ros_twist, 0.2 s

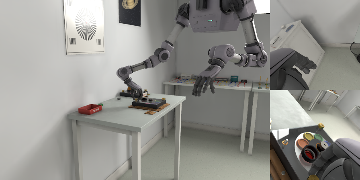R 373 -360 58, 0 -1 -100, -87 49 0, 16, tips 14 31 125, 22 62 125, 5 63 125, -11 40 61, -27 37 55. L 310 280 215, 0 0 -100, -100 0 0, 96, tips 15 12 123, 26 -105 124, 5 -107 125, -16 -106 122, -40 -102 103. Base. Camera 1091 1107 434, -43 -88 -19, -90 44 0

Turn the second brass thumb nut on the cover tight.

right_twist: {linear: {x: 0.000, y: 0.005, z: -0.003}, angular: {x: 0.02, y: -0.02, z: -2.14}}
right_gripper: {position: 0.001}
right_thumb: {thumb_x: 0.000, thumb_y: 0.000, thumb_z: 0.000}
right_index: {index_x: 0.000, index_y: 0.000, index_z: 0.000}
right_middle: {middle_x: 0.000, middle_y: 0.000, middle_z: 0.000}
right_ring: {ring_x: 0.000, ring_y: 0.000, ring_z: -0.009}
right_little: {little_x: 0.000, little_y: 0.000, little_z: -0.005}
left_twist: {linear: {x: 0.000, y: 0.000, z: 0.000}, angular: {x: 0.00, y: 0.00, z: 0.00}}
left_gripper: {position: 0.096}
left_thumb: {thumb_x: 0.000, thumb_y: 0.000, thumb_z: 0.000}
left_index: {index_x: 0.000, index_y: 0.000, index_z: 0.000}
left_middle: {middle_x: 0.000, middle_y: 0.000, middle_z: 0.000}
left_ring: {ring_x: 0.000, ring_y: 0.000, ring_z: 0.000}
left_little: {little_x: 0.000, little_y: 0.000, little_z: 0.000}
cmd_vel: {linear: {x: 0.000, y: 0.000}, angular: {z: 0.00}}
